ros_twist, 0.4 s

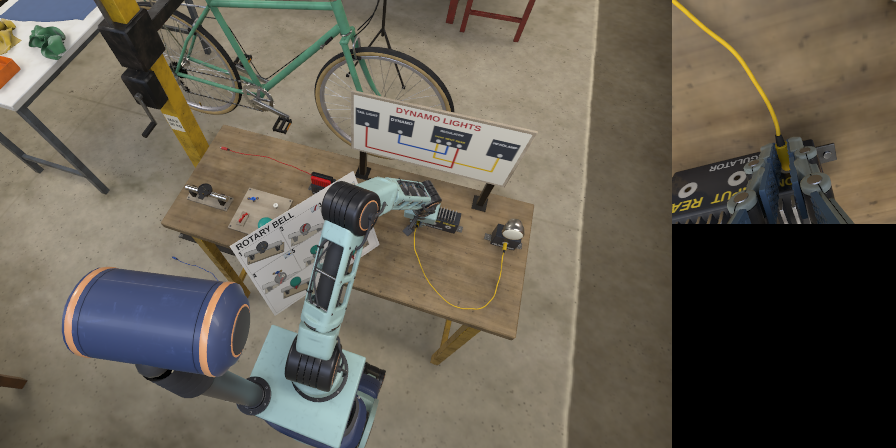R 595 -138 903, 27 -1 -96, 0 100 -1, 10. Base. Camera -75 -128 2066, 43 19 -88, 33 -94 -4

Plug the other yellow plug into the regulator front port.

twist: {linear: {x: -0.007, y: -0.001, z: 0.000}, angular: {x: 0.00, y: 0.01, z: -0.01}}
gripper: {position: 0.028}
cmd_vel: {linear: {x: 0.001, y: 0.000}, angular: {z: 0.001}}
